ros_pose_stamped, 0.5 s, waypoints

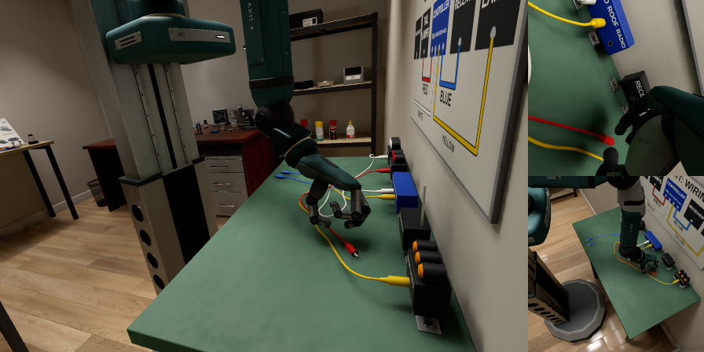R 553 -107 33, 12 -40 -91, 95 30 0, 11, tips 17 29 107, 18 66 108, 6 43 74. Base. Camera 716 -506 298, -58 75 -33, 81 57 -12
pose: {position: {x: 0.5533, y: -0.1069, z: 0.0330}, orientation: {x: 0.577, y: 0.789, z: -0.126, w: 0.171}}
gripper: {position: 0.0106}
thumb: {thumb_x: 0.0172, thumb_y: 0.0289, thumb_z: 0.1066}
index: {index_x: 0.0176, index_y: 0.0656, index_z: 0.1080}
middle: {middle_x: 0.0061, middle_y: 0.0435, middle_z: 0.0739}
base: {forward: 0.0000, left: 0.0000, turn_left: 0.000}

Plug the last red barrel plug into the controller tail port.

pose: {position: {x: 0.5799, y: -0.1185, z: 0.0116}, orientation: {x: 0.537, y: 0.801, z: -0.146, w: 0.219}}
gripper: {position: 0.0105}
thumb: {thumb_x: 0.0172, thumb_y: 0.0290, thumb_z: 0.1066}
index: {index_x: 0.0172, index_y: 0.0660, index_z: 0.1079}
middle: {middle_x: 0.0063, middle_y: 0.0437, middle_z: 0.0740}
